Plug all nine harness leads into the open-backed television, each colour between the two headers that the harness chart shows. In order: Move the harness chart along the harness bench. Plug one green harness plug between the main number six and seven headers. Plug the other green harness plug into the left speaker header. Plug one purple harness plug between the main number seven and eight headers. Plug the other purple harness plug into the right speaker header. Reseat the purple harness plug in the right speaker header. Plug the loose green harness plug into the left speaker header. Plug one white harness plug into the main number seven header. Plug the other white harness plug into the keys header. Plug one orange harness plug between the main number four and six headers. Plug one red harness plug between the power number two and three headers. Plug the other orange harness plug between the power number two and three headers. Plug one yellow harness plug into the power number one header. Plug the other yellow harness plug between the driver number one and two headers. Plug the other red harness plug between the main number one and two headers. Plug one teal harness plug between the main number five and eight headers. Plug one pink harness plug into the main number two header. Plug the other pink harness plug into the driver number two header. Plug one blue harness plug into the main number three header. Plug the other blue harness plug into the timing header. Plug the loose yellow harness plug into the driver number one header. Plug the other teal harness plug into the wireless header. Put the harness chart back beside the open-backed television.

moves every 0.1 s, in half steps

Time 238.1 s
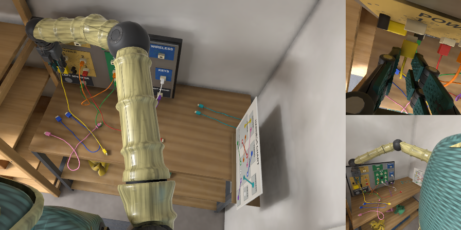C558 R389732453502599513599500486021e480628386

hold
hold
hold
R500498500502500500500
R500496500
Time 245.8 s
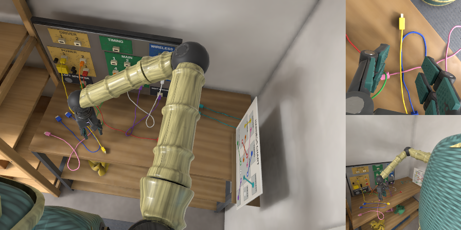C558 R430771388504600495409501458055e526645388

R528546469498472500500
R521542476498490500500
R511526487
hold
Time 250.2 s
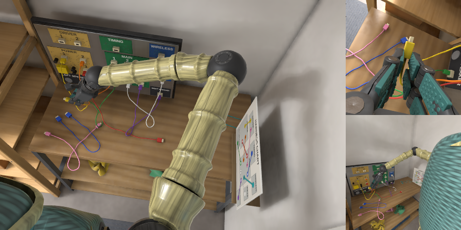C558 R413737412442581510509494599011e552643379

R475454533468560538500e534516486
R477456532467556541500e528524489
R476454530463554544500e530522489
R476454530460550547500e526532490
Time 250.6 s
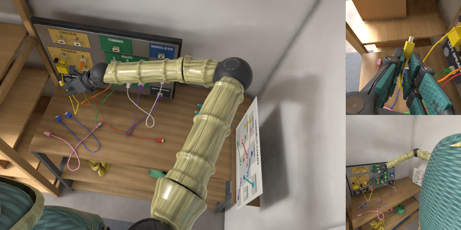C558 R408727418426565518545529584011e558648377

R474456531458546547500e528546489
R477456532460540547500e526558490
R480462527462536546500
R480462527460532547500
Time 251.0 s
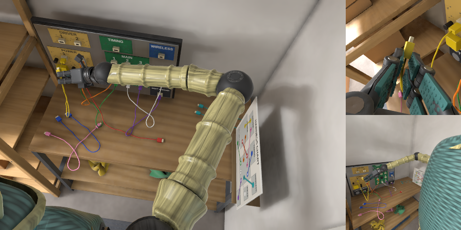C558 R403717425414544524550568554011e562660375

R480460529458528549500e514584489
R480462529458524549500e505588488
R482464527460520549500e501592487
R481466525462516548500
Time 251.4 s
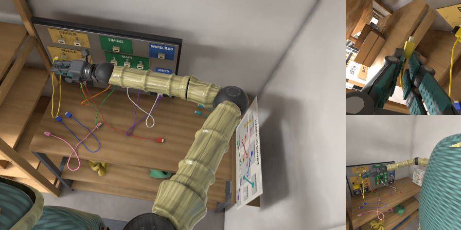C558 R398708431407521529527594521011e564677373

R483468533464512548500
R488474546465508543500
R495488559476504530500e476478518
R500504570489502515500e470442528
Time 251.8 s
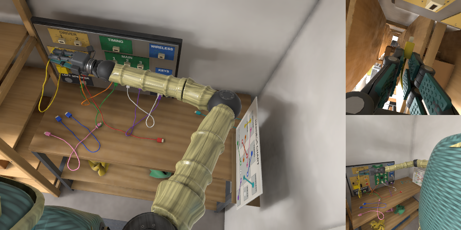C558 R397703440405503531503600500011e560684374

R505516563e473436525
R508524552e479452517
R505524532500502498500e486478510
hold
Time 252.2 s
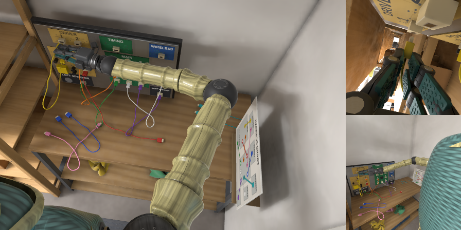C558 R398707451405502531501600499011e555675378

hold
hold
hold
R498502500
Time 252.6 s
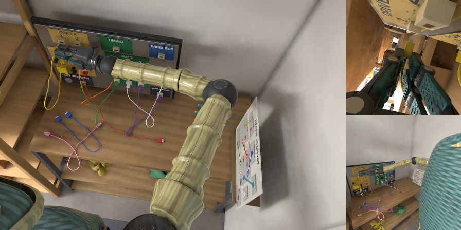C558 R398707451405502532502600498011e555675378

hold
hold
hold
R503500503500488502500e486450511
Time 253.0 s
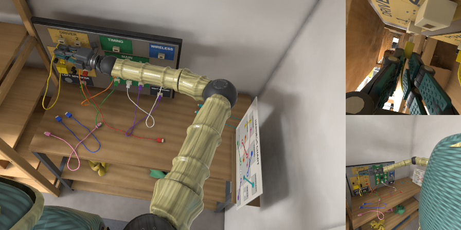C558 R398707451405502531501600498011e554675378

R506500507499476502500e472414519
R504500507498474500500e464412521
R497502507e471444515
R496504507e483472508
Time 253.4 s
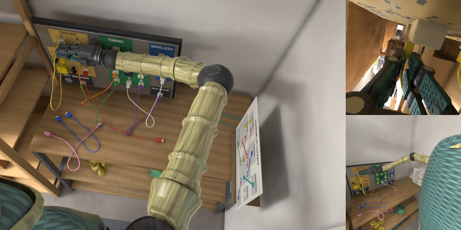C558 R398707453402501517500600498011e548661382

R496496509e489484505
R497502507
R497502507
R497502507500500500500
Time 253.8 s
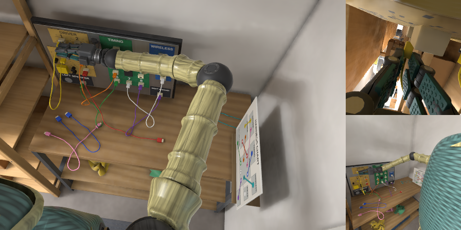C558 R398707453401501517501600498011e547660383

hold
hold
hold
hold
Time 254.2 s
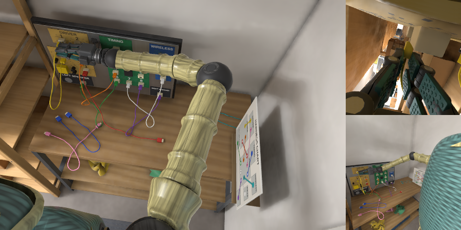C558 R398707453401501516501600498011e546659383

hold
hold
hold
hold
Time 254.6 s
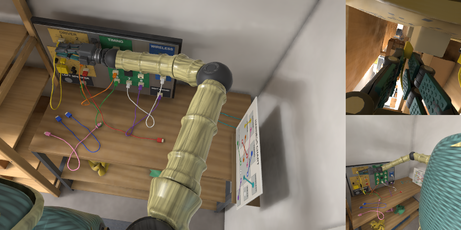C558 R398707453401501516501600498011e546659383

hold
hold
hold
R499502504
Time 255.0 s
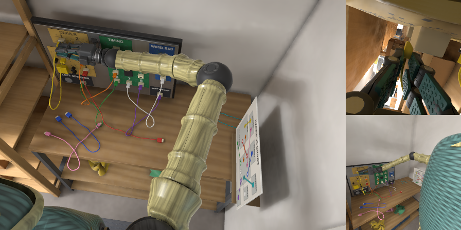C558 R398707453401501516501600498011e546659383

R500502502
R500500502
hold
R500502502
R500504502
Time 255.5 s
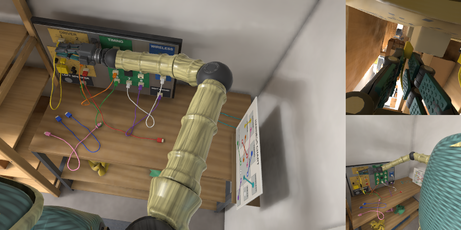C558 R398707453401501516501600497011e547659383

R502504501
R504502501
R506502501500504500500
R506502501500508500500
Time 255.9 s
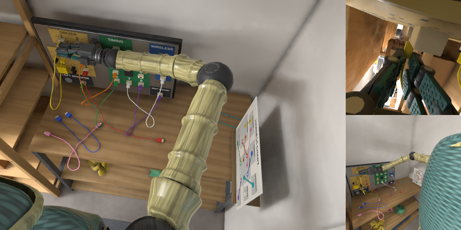C558 R399707453401501517501600498011e547659382

R500502500500514500500
R496502501500518500500
R492502502500520500500
R490502502500520500500e526596479
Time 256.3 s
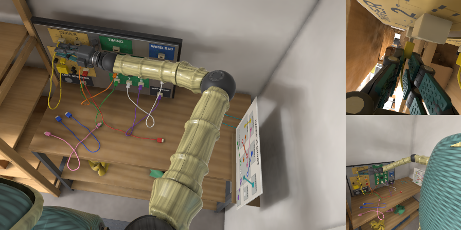C558 R398707453404501527501600498011e552669380

R491502504500516500500e518588481
R496502507502508501500
R498502509
R499502513500500500500
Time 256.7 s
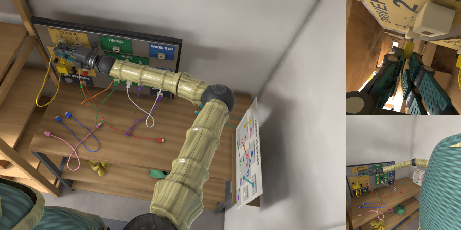C558 R397707453406501535501600498011e554681378

R501502514500496500500
R506502515500492500500
R506502517500494500500
R503502514500496500500
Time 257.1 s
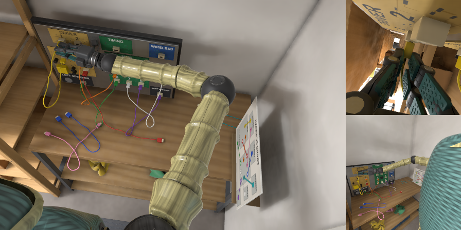C558 R398707454405501530500600498011e552671380

hold
hold
hold
hold
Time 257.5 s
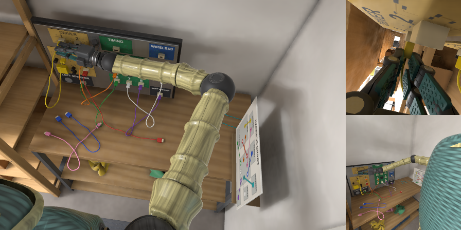C558 R398707455404501529500600498011e551669380

hold
hold
hold
R500502502
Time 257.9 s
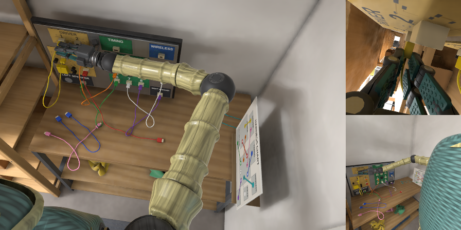C558 R398707455404501529500600498011e551669380

R500502498
R499502496
hold
hold
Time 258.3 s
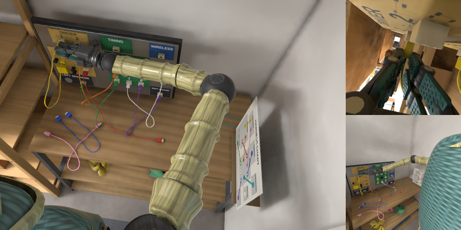C558 R398707455405501530500600498011e552670380

hold
hold
hold
R500502498
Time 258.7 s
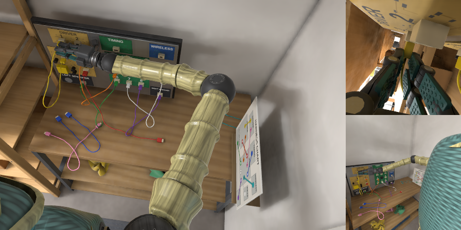C558 R398707455405501530500600498011e552670380

R500502500500500500512
hold
hold
hold
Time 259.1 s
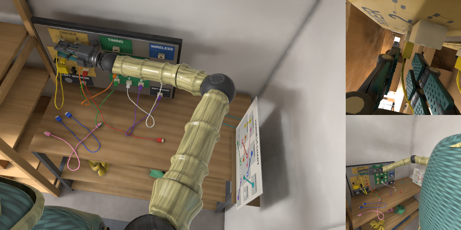C558 R398707455405501530500600498023e552670380

R501500498
R512500491
R527500485500500498500
R543500484499500496500
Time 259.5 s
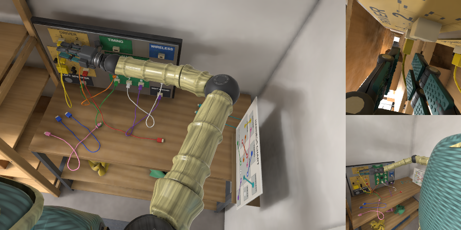C558 R402707453405502530501600498023e555669379

R552496484498500492500e546466479
R542492486498498484500e537444483
R526484490499498478500
R514482490495500472500
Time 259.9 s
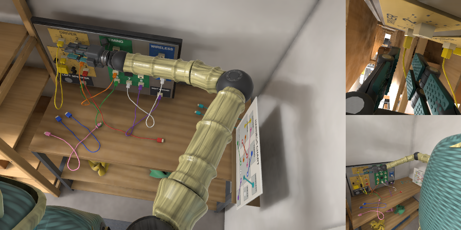C558 R411705450406514530513599496023e562659376

R512480491495500472500
R510478491497500472500
R504478489495500470500
R497478488495500470500
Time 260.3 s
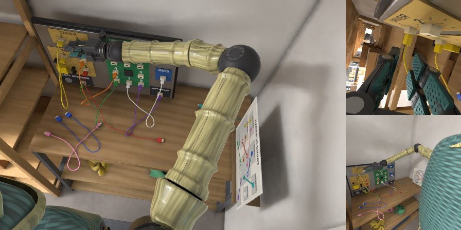C558 R413700448410534529533594493023e557633375

R495478487497498470500e424342483
R494478485497498470500
R492476475495500468500
R485476462495500468500
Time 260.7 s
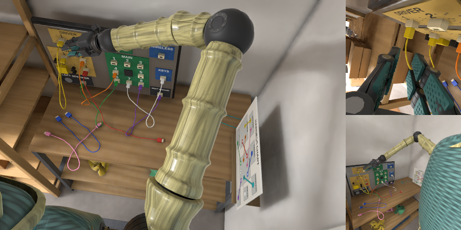C558 R412695444419553527552585491023e541602370

R479476454496500466500
R482478441497500472500
R483476420e443408442
R488480406
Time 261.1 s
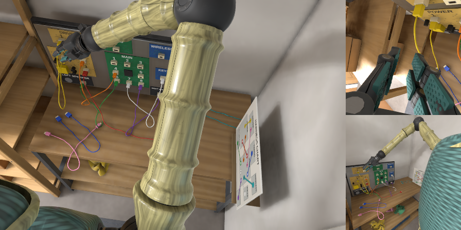C558 R408689429428564527564576490023e522577358

R491482403
R487482402
R480478400
R483484422
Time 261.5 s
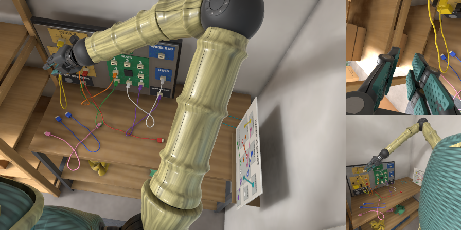C558 R406684408428564527564576490023e534576354

R493494461
R498504492498500500500
hold
hold
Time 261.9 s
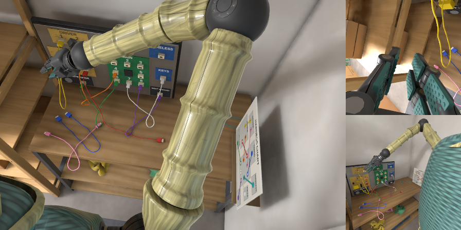C558 R406684406428564527564576489023e537577354

R502504500
R514516507496506499500
R536540522491518496500e502502501
R560566535484532494500e517520510
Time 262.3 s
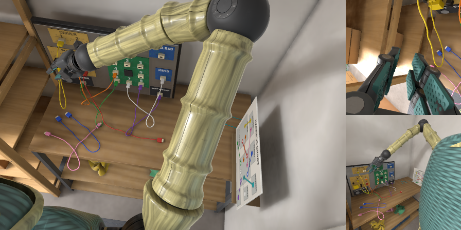C558 R411689409432567530564574480023e537578355

R585590539477542491500e531538517
R616616538470552487500e542550521
R640638526466560479500e549558523
R656654506461564476500e551566523
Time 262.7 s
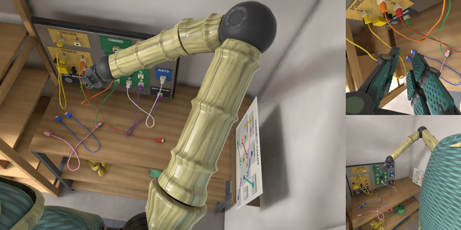C558 R437715416454581536556557440023e547590360

R667660483459564473500e554570518
R671658457458564469500e555574514
R663642435457558467500e552570510
R648624422460550468500e547564505
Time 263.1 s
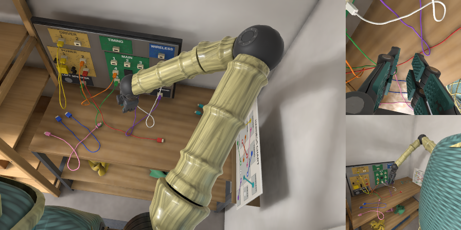C558 R473747406487597521530524407023e560607364

R625600419464542469500e540554503
R597576425469534474500e531544501
R568550441477524481500e520528499
R537528465487512489500e510512498
